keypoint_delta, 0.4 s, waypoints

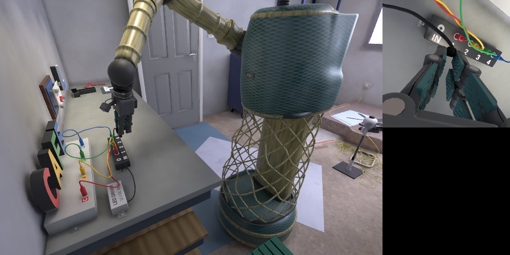R -278 344 667, -21 96 16, -59 -25 77, 12. Base. Camera 516, -1 46 89, 100 2 0

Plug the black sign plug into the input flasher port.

R494543521462486443487502432
